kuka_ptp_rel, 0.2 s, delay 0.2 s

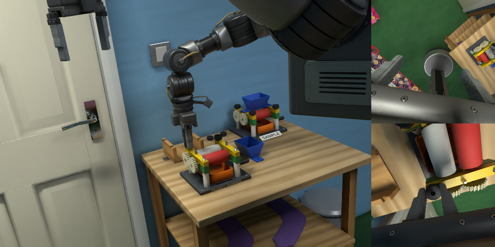R joints 77 15 -99 65 -74 -6 90, 587 -168 124, -1 0 -100, -77 64 0, 26. L joints 136 19 -129 88 -71 44 152, 555 225 518, 0 0 -100, 0 -100 0, 110. Torso joints 881. Base. Camera -55 778 611, 53 -78 -34, -84 -52 -12

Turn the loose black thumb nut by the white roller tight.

R: PTP_REL {A1 -0.31, A2 0.00, A3 0.59, A4 -0.19, A5 -0.28, A6 -0.43, A7 23.17}
R: GRIP(20.0)
L: PTP_REL {A1 -0.05, A2 0.10, A3 0.04, A4 0.13, A5 0.05, A6 -0.12, A7 0.08}
